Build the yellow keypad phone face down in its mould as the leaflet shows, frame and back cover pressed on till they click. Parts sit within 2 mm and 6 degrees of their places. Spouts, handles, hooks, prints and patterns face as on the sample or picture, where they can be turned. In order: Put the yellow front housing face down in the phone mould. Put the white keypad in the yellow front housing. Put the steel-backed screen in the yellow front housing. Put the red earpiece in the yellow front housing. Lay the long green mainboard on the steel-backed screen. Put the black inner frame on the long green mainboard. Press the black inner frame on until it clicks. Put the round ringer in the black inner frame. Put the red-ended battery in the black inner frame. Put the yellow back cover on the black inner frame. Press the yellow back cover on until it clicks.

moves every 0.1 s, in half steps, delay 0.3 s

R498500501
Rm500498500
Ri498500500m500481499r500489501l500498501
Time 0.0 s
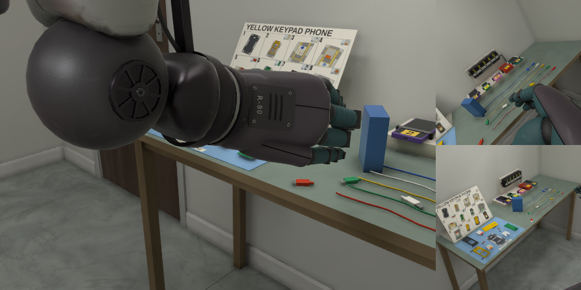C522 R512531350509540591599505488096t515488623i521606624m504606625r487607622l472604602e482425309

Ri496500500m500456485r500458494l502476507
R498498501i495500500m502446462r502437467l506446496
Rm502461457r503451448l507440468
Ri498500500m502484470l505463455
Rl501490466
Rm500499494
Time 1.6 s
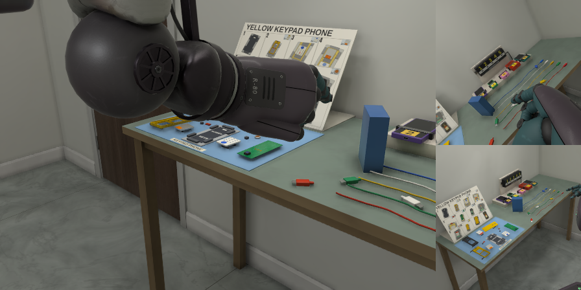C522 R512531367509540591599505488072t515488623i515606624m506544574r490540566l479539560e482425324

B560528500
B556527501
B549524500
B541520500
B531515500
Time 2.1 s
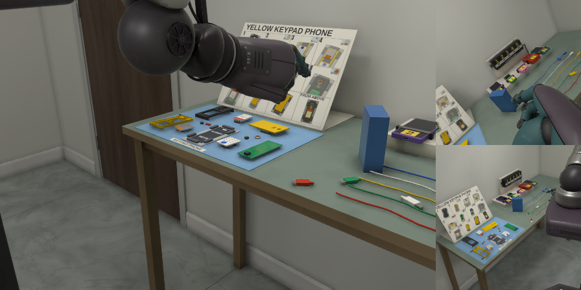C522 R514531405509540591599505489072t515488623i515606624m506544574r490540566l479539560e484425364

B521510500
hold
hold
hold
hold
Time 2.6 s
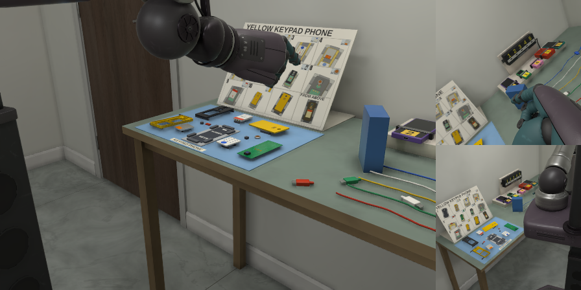C522 R514531422509540591599505488072t515488623i515606624m506544574r490540566l479539560e484425381

hold
hold
hold
hold
R499500511498498504500t500504501i500496501
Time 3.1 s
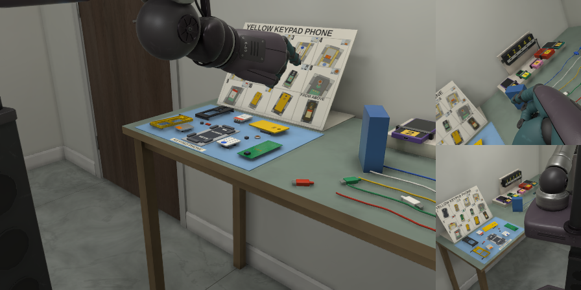C522 R514531421509540591599505489072t515488623i515606624m506544574r490540566l479539560e484425380

R500500526496498508500t500512501i500489501
R501500554492494519500t500512501i500487501
R503502579489492529500t500511498i500487494
R502504602486488538500t500510493i500487487
R501508616486486544500t500512486i500494492
R497512621485486547500t500508489i500496493
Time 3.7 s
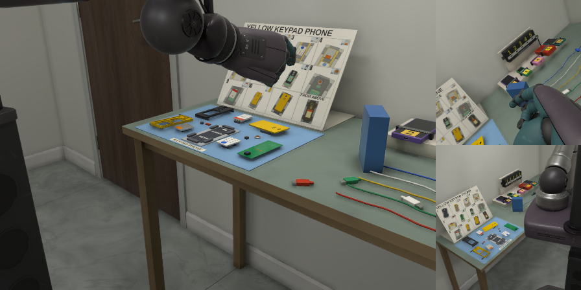C522 R514531426504543590599511490053t515500624i515592625m506544574r490540566l479539560e485421387

R493516619485488547500t500504492i500498495
R491518616487490545500t500504499i501494496m500500499r500500499l500500499
R487522611486492541500t500500498i500500498m501500500r499500500l501500500
R483524606486494538500m500499500r499500500
R478528603486494534500m500500501r500500501
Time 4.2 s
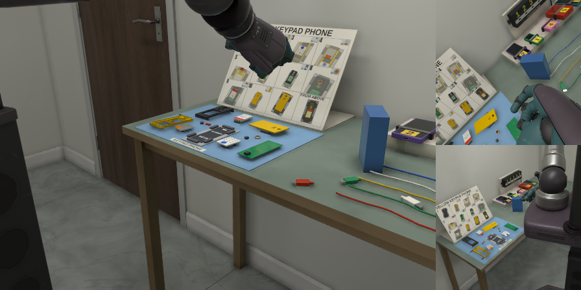C522 R514534447483549586592538496034t516513611i516580612m506544574r490540566l479539560e488413404

R476530600486496528500
R470534596484498525500
R467536591483502521500
R463538589479504516500r500500499
R459542585477506510500
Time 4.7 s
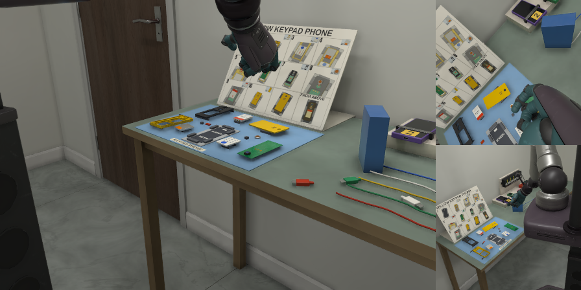C522 R509540471465550579578563495033t516513609i516580610m506544575r490540567l479539560e490413425

R455544583475506507500
R449548577471508502500
R446548574468510497500
R441552571464512492500
R438554568460512490500
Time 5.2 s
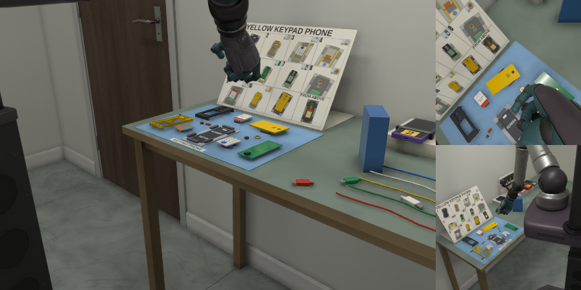C522 R501549489462558572571568483033t516513609i516580610m506544575r490540566l479539560e488416444

R438556563456512486500
R435556560454514483500
R430560559451514479500
R426564557449516476500e300578637
R421570555446516476500e332588599
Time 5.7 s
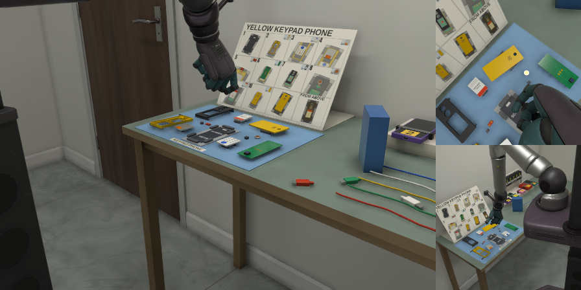C522 R491560502469575558571559462033t516513609i516580610m506544575r490540566l479539560e471419477

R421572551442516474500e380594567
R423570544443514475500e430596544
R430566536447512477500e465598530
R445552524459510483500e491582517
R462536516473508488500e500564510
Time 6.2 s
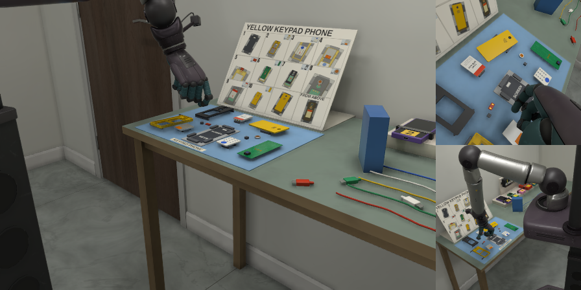C522 R475577513489596524573524436033t516513609i516580610m506544575r490540566l479539560e432439506

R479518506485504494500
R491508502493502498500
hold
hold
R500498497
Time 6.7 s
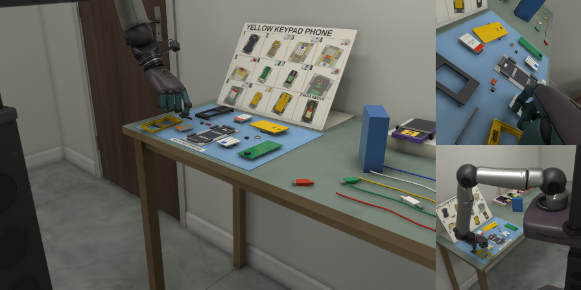C522 R466586517500600501570501428033t516513609i516580610m506544575r490540566l479539560e431451509

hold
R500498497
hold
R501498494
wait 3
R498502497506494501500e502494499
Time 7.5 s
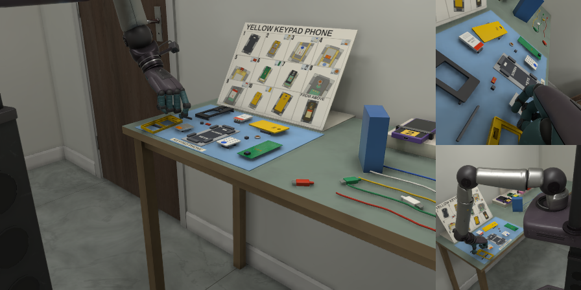C522 R465586517500600500570500428033t516513609i516580610m506544575r490540566l479539560e431451509

R492508496510486500500e502494499
R488512497516482501500
R488514497516480501500
R490514497
R494516499
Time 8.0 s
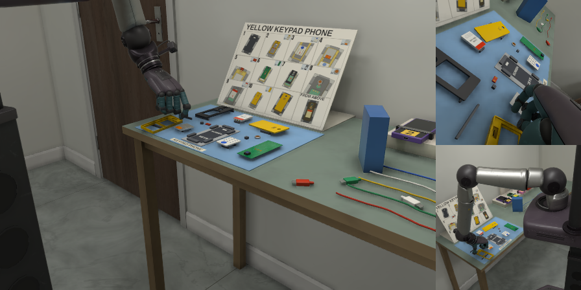C522 R465587517500600504573502431033t516513609i516580610m506544575r490540566l479539560e431450509

R497516500
R498514501
R499508498
hold
hold
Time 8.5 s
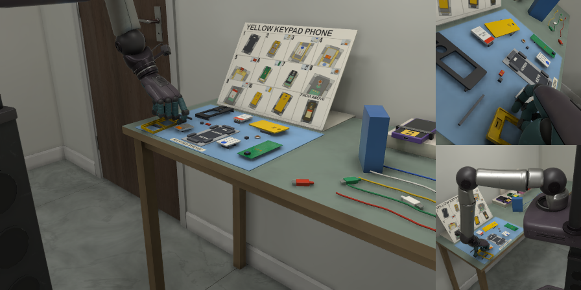C522 R463590517499600509578506437033t516513609i516580610m506544575r490540566l479539560e428452509

Rt501506498i501495498
hold
R502500499i500496498
Rt499500500i499500500m500500499l500500499
Rm500500497r500500498l500500498
hold
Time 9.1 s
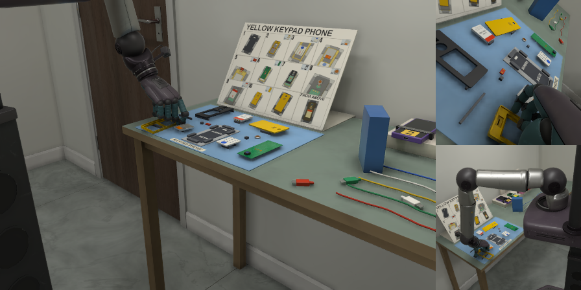C522 R463591517499600509578506437028t516517607i516577608m506544575r490540566l479539560e428453509

Ri500499500m500500497r500501498l500500498
Rr500501498
Rt501500500
hold
hold
R504500502t500501500
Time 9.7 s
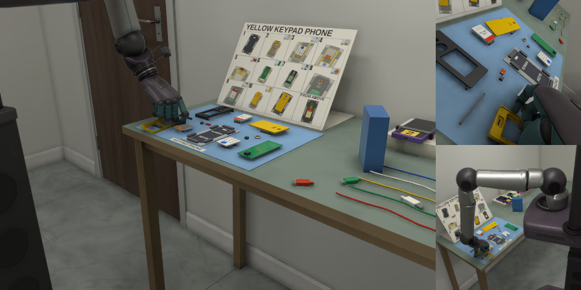C522 R463591517499600509578506437029t515516608i516578608m506544571r490541563l479539557e428453509

R508500507
R513500513
R516498518
R517498519
R516500518
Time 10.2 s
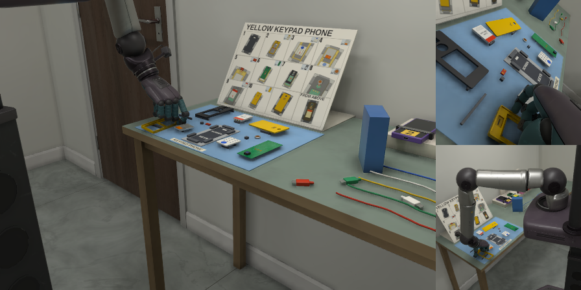C522 R464591518499600509578506437030t516516608i516578608m506544571r490541563l479539557e429453509

R510500510
hold
R502496499
R502496499t500499502i500501502
R502494499t499497504i499503504
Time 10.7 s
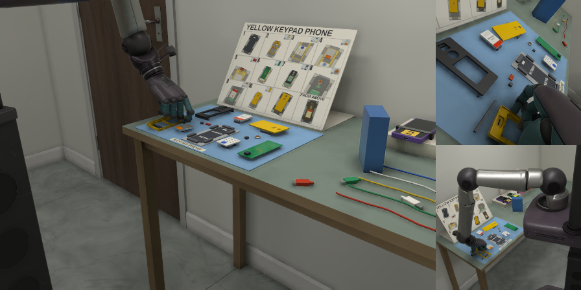C522 R466591522499600509577506437030t516516608i516578608m506544571r490541563l479539557e432454509

R502492499
R500488497
R500486497t500500499i500501500m500500504r500499503l500500503
R499482496t500502499i500499499m500500502r500500502l500500502
R495482491m500500501r500500501l501500500
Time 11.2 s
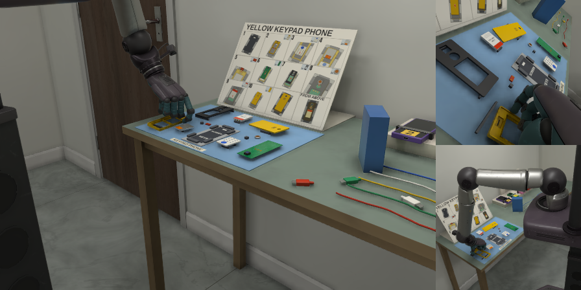C522 R467590522499600509578506437034t515513611i515580612m506544571r490541563l479539557e432453509

R491484485t500501500m500500501r500500501l501500500e483482501
R485490477m500500499r500500499l500500499e474486502
R483494475m500500498e477492503
R485496477r500500498l500500499e486492501
Rt500500499l500501499
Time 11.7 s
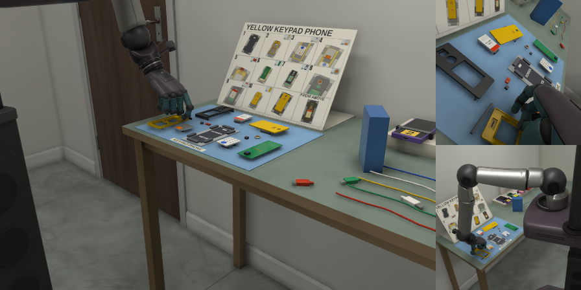C522 R466587521499600509577506437032t515515611i515580611m506544573r490540565l479539558e431450508

Rm500500499
hold
Rt500499499i500500499m500500503r500500502l501499503
hold
Rr500500502l500500502
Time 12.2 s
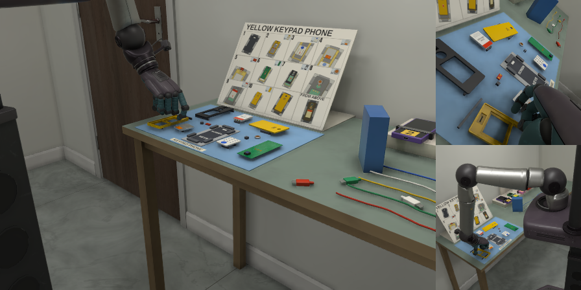C522 R463586517499600509577506437032t515515610i515580611m506544571r490540563l478540557e428448509

Rr500500501
hold
hold
hold
R502508503493500500500
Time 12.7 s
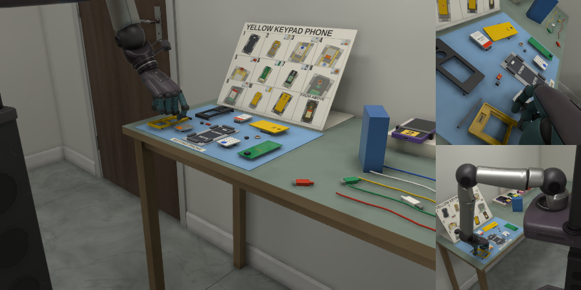C522 R463586517499600509578506437032t515514609i515580610m506544574r490540565l478539560e428448509

R503514508484500499500
R503520508484500499500
R501520504
R502516499
R500512497
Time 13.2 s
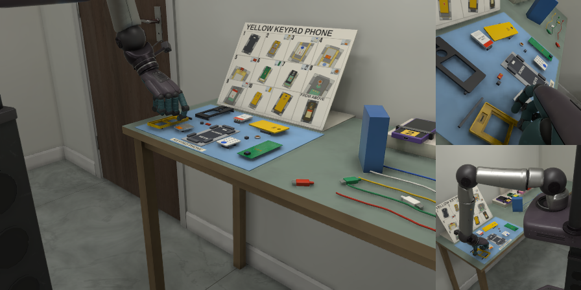C522 R464588518499600504578503437032t515514609i515580610m506544574r490540566l478540560e430452509

R500508497
hold
hold
Rt501504498i501496498
Rt501505498
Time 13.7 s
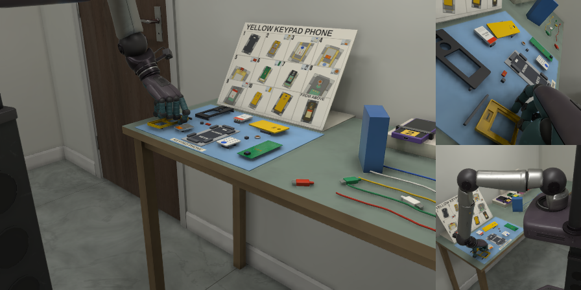C522 R464591518500600501578501437032t515514609i515579610m506544574r490540566l478540560e431455509

Rt501504498i501496498
Rt500500501i500500501l501500499
Rt500500501i500500501m500500498r500500499l501500498
Rm500500497r500500498
Ri500500499l500500498
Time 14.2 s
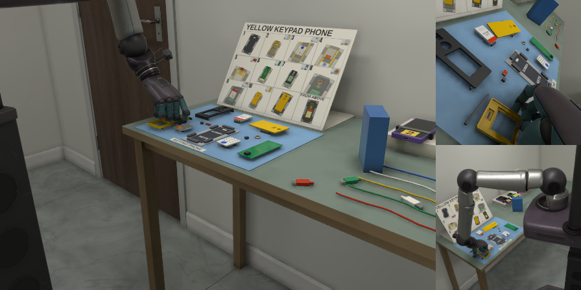C522 R464591518500600502578501437029t516516608i516577609m506544574r490540566l479540559e431455509

Rr500501498
Rm500500499
hold
Rt500501499i500499500
R500494497
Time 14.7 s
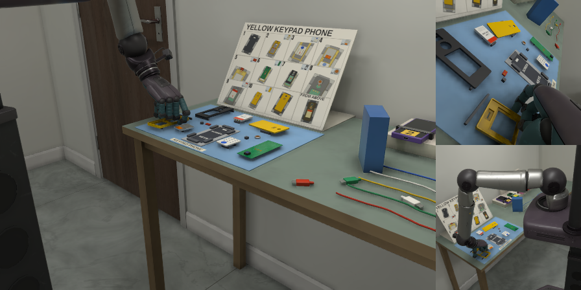C522 R464591518500600502578501437030t516516608i516578608m506544571r490541563l479540557e431455509

R500488497
R500474497
R502458496
R510450490
R523454480502502499500
R540466464503506498500e514464492
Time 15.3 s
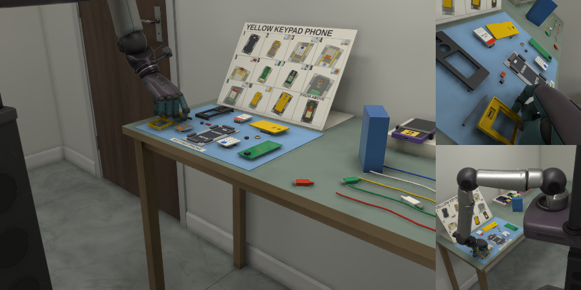C522 R464588518500600502578501437030t516516608i516578608m506544570r490541563l479540557e431452509

R561480448503508498500e520478493
R576490434503508498500
R584498425503508498500
R587500423503508498500
R587500423505508496500
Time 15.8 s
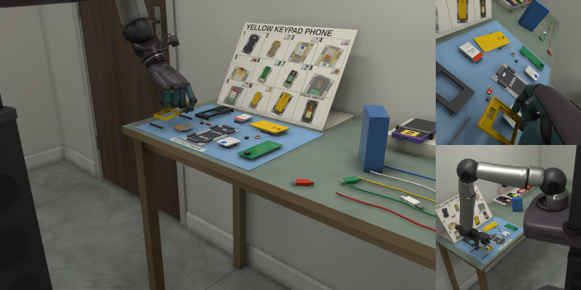C522 R472581511501600503575502434030t516516608i516578608m506544570r490541563l479540557e434445507

R579504429505508496500
R565512440503506498500e531520494
R547524459503506498500e522534499
R529538475e508546504
R513540487e505542504
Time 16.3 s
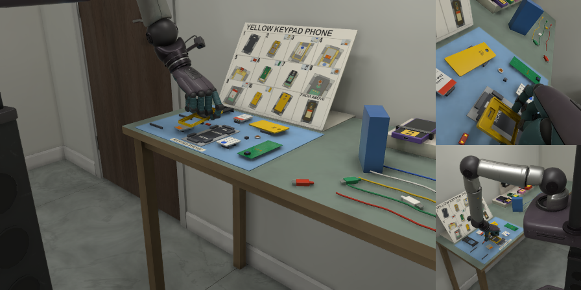C522 R489582496503600506572502430030t516516608i516578608m506544570r490541563l479540557e443446505

R505534494
R500522497
hold
hold
hold
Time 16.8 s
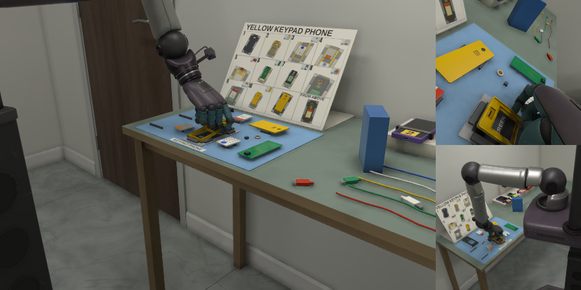C522 R493589493504600507570502429030t516516608i516578608m506544570r490541563l479540557e444452505

hold
R502500499497500502500t499501500
R502500499491500505500
R502498499488500507500
R500498500488500507500
R500500500492500506500
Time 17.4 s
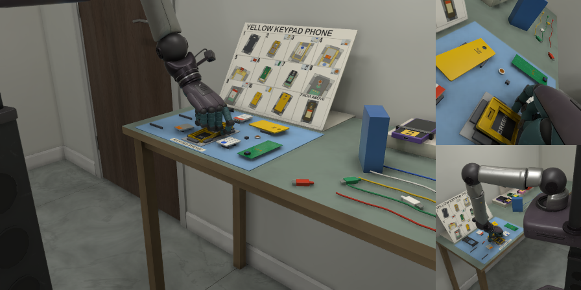C522 R493590493503600506570502429030t515516608i516578608m506544570r490541563l479540557e446454505

R500502500
R500504497
hold
Rt501500500
R499498498t500499502i500501502
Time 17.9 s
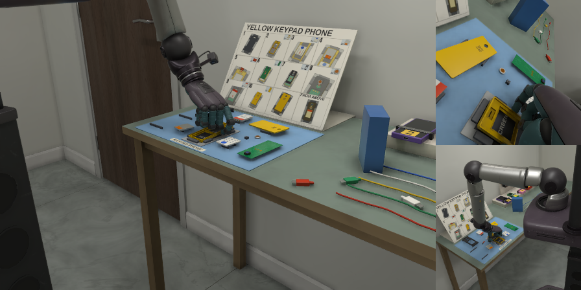C522 R493590494500600500570500429030t515516608i516578608m506544570r490541563l479540557e450453503

R499496498
R499494498t499499501
hold
Rm500500501r500500501l500500501
Rt500499500i499501500m500500502r500500502l500500502
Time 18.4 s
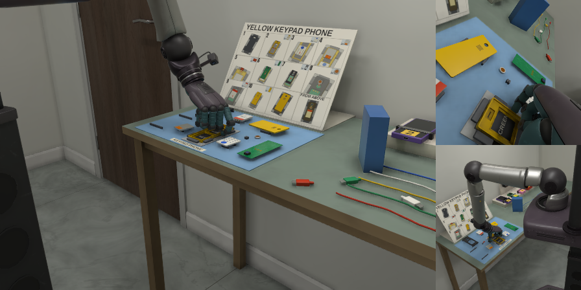C522 R493590493499600499570500429031t515515609i516579610m506544570r490541563l479540557e450453503

Rm500500503
Rr500500502
Rm500500502r500499501l500500501
R502496499r500499501
R502492499
R502482496
R503472490502502499500
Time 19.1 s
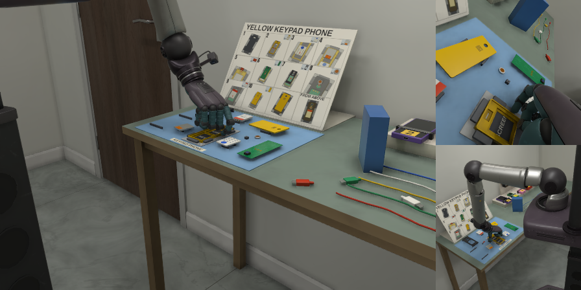C522 R493590493499600499570500429032t515514609i515580610m506544574r491540565l479539559e450453503

R510468474503504498500t501504497i501495497
R522470453504508495500
R534480429505510494500t501504498e503492498
R541490413507512492500e504506499
R538498415507512492500t501505499i501496499m500500498r500500499l500500499e501514502
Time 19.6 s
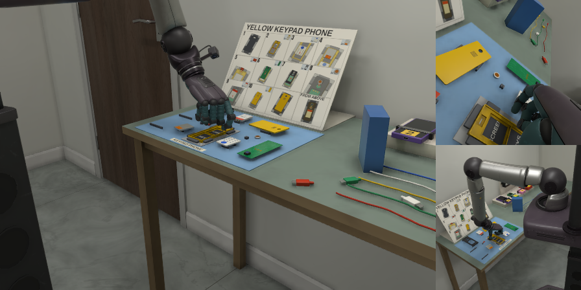C522 R494586491500600500570500428029t515516608i516577609m506544574r491540566l478539559e450449503

R530500431505510494500t500501500i500498500m500500499r499500500l500499500e501516502
R520500457t500504499i500495499m500500498r500500498l501500499e503512500
R510500477502504499500t500498500i500502500m500500501r500500501l501500501e504508499
R503500490
Rl500500501
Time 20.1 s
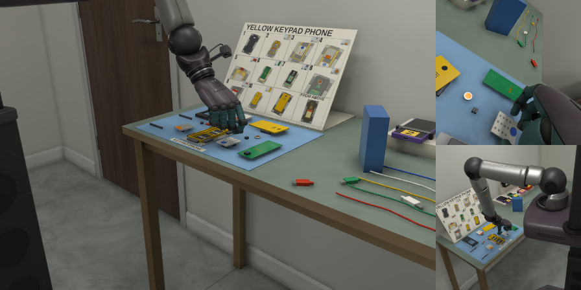C522 R501584476505600504564500423022t516521606i517573607m506544573r490540565l478539559e451450502

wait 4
R500500500
hold
hold
R499500498
hold
hold
R499512498
R499522498
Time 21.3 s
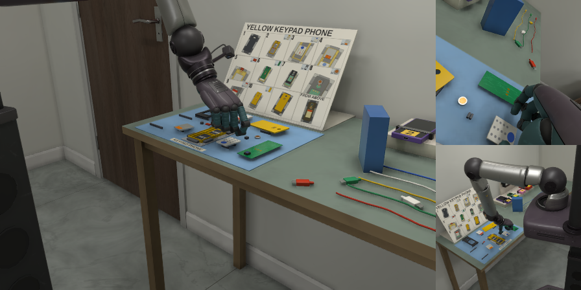C522 R502584475505600504563500422025t516519606i517574607m506544574r490540566l479539560e451450502

R499528498
R500524500
R500518497
hold
R500504497
R499502498
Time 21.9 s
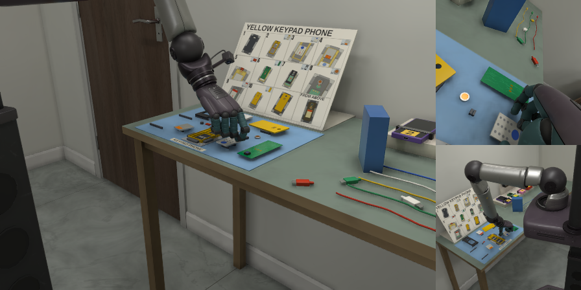C522 R502589475505600504563500422025t516519606i517574607m506544574r490540566l479539560e452455503

Rt501505500i500495501
Rt501504500i500499500
Rt500501500i500499500m500500499r500500498l500500498
Rt501507500i501495500m500500501r499500500l500500499
Rt500503500i500496500m500500501l500500501
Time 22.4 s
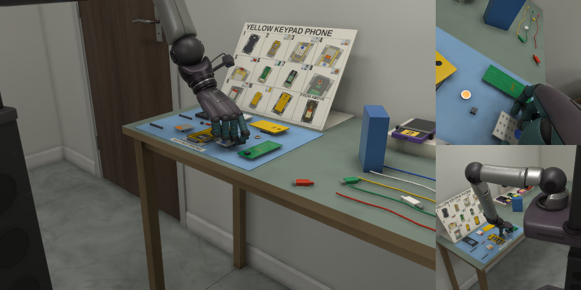C522 R502590475505600504563500422021t517522606i517572607m506544574r490540566l479539560e452456503

Rt500499500i499500500r500500501l500500501
Rt500500499i500499499m500500498r500501499l500500499
Rm500500497r500501498
Ri500498500m500500497r500500497l501500498
Rt500501500m500500498r500500498
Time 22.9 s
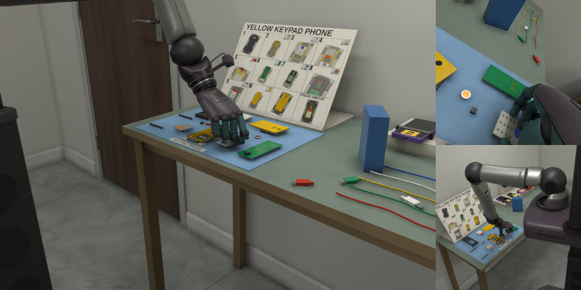C522 R502590475505600504563500422020t517523607i517571608m506544575r490540566l478539560e452456503

Rl500500499
Rm500500499
Rl500500499
Re508500497
Re526494488
Re541484478
Re557484469
Re570482459
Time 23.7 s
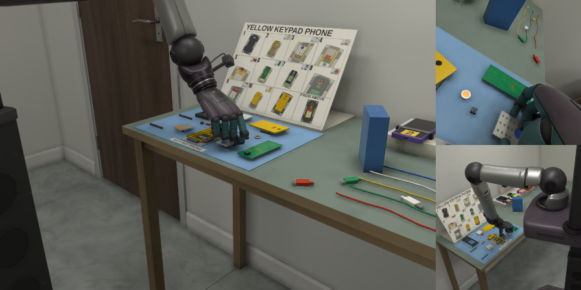C522 R502590475505600504563500422020t517523607i517571608m506544570r490540563l478539557e452456503

Re575484453
Re577486446
R502496499e560490456
R502490499e545486463
R500480500e521482481
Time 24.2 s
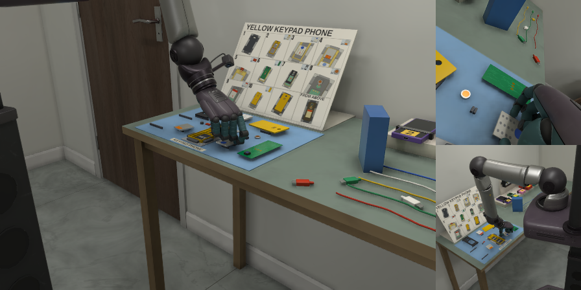C522 R502590475505600504563500422020t517522607i517571608m506544570r490540563l478539557e466452494

R499472498500498500500e507474490
R497468500500488500500e490470503
R496472501500476500500e474472515
R491480502500456500500e454486533
R489488506500438500500e446498539
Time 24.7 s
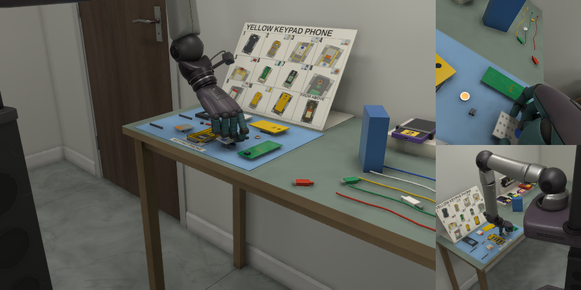C522 R502586475505600504563500423020t517522607i517571608m506544570r490540563l478539557e471447490

R486494505499426498500e456508531
R485500507500418500500e489510509
R483500508500416500500e520508487
R485498509501414502500
R483500513501412502500
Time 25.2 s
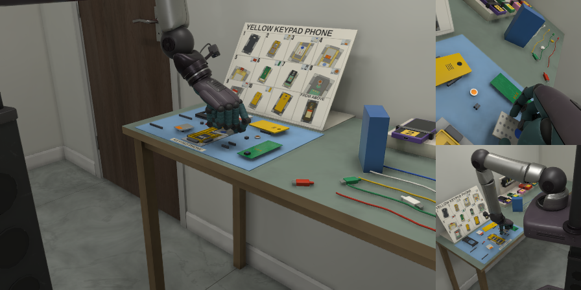C522 R500583476504600505587499451020t517522607i517571608m506544570r490540563l478539557e463446495

R483500513503412500500
R483500513503412500500
R483500511502412499500
R485500509500412500500
R485500509500412500500
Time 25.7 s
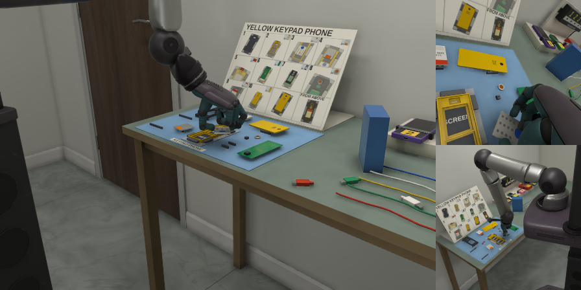C522 R497583478500600506599500511019t517522607i517571608m506544570r490540563l478539557e472448489

R485500509500412500500
R485498509500414500500
R485498509501414502500e511506491
R485498509501414502500
R485500509501412502500
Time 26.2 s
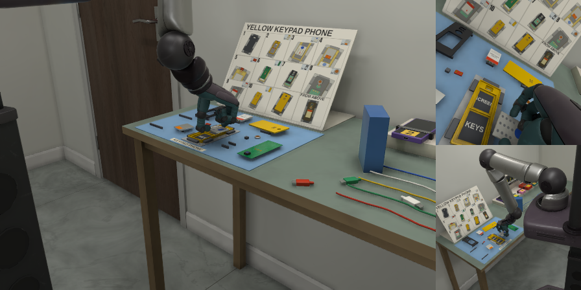C522 R494584481496600504574500568019t517522607i517571608m506544570r490540563l478539557e477450485

R485500509500412500500
R485500509500412500500
R483498511500414500500
R483498511500414500500
R482498509500414500500
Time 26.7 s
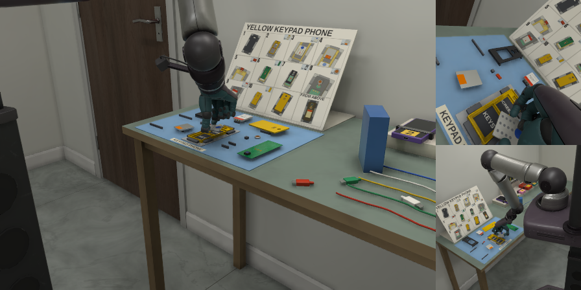C522 R491584483494600502526500597019t517522607i517571608m506544570r490540563l478539557e478451484

R483500511500414500500
R483500508498418501500e466524531
R486504508500428500500e466530531
R489510506500442500500e474532525
R492518503500462500500e487530513
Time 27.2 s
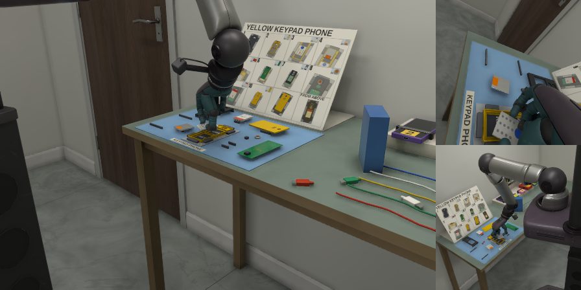C522 R488583485495600498464500593019t517522607i517571608m506544570r490540563l478539557e474454488

R496526501500478500500
R497524500
R497518500
R499512498
R499504498500500500500
